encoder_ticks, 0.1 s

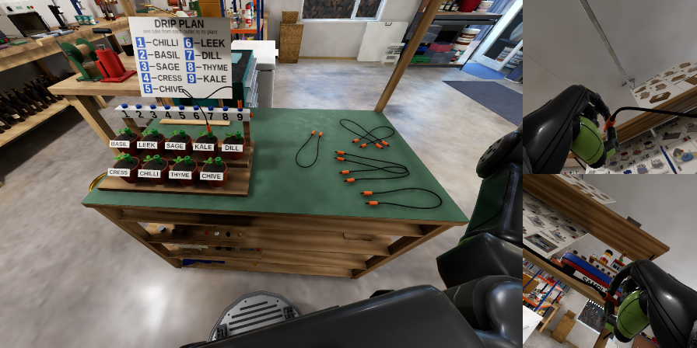R joints 86 59 -2 56 76 -53 -37, 541 -630 550, 94 -3 -33, 33 2 94, 1, tips 16 34 107, 20 55 108, 7 45 63, -10 43 56, -22 42 51. L joints 139 32 -91 82 19 -33 93, 535 69 746, 92 -40 -2, -3 -1 -100, 1, tips 17 -34 106, 19 -56 108, 6 -45 63, -10 -42 56, -22 -41 51. Torso joints 375. Base. Camera 99 -19 492, 65 -14 -74, -21 -98 0
3031,2714,2030,2687,2911,1443,1632,1,16,34,107,20,55,108,7,45,63,-10,43,56,-22,42,51,3634,2417,1014,2983,2264,1676,3110,1,17,-34,106,19,-56,108,6,-45,63,-10,-42,56,-22,-41,51,375,0,0,2048

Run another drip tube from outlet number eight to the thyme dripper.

3063,2708,2026,2653,2916,1439,1599,0,18,45,102,21,42,98,7,45,63,-10,44,55,-22,42,51,3642,2419,1011,2966,2267,1690,3095,0,19,-44,101,22,-42,98,6,-45,63,-10,-43,56,-21,-41,52,375,0,0,2048
